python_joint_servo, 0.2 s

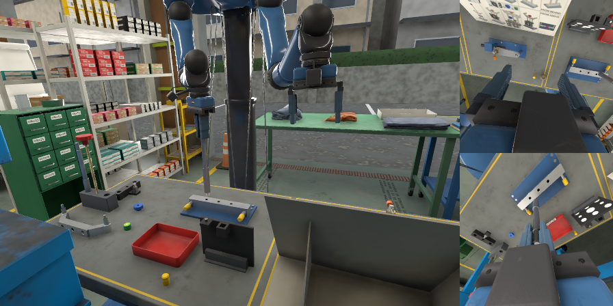R joints -37 33 72 0 -105 -114, 517 109 1037, -1 0 -100, 50 87 0, 15. L joints 27 31 88 0 -112 -27, 566 461 1110, 11 6 -99, 0 -100 -6, 94. Torso joints 833. Base. Camera 1210 512 1231, -87 -39 -31, -39 92 -4
right.servo_j([-0.638, 0.578, 1.259, 0.002, -1.841, -1.984])
right.gripper.move(0.015)
left.servo_j([0.466, 0.547, 1.542, -0.004, -1.958, -0.470])
left.gripper.move(0.094)
torso.move(0.833)
base.move(0.000, 0.000, 0.000)

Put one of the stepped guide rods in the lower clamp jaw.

right.servo_j([-0.703, 0.625, 1.177, -0.002, -1.804, -2.290])
right.gripper.move(0.000)
left.servo_j([0.466, 0.546, 1.544, -0.003, -1.958, -0.470])
